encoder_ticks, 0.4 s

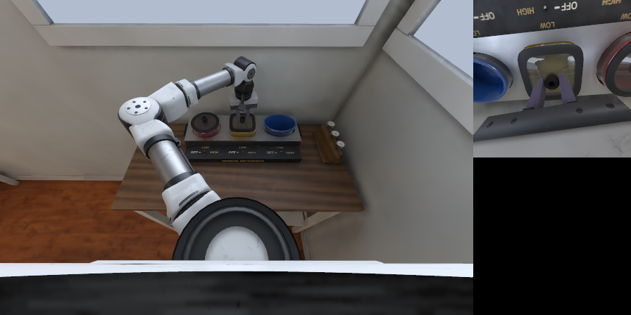R joints -43 93 93 92 87 87 124, 790 -27 935, 0 0 -100, -13 99 0, 27. Torso joints 676. Base. Head 0 57. Camera 240 0 1454, 54 0 -84, 0 -100 0
1555,3109,3104,3096,3036,3036,3456,27,676,0,0,2048,2049,2698

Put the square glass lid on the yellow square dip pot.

1556,3110,3105,3097,3037,3036,3455,40,676,0,0,2048,2048,2697
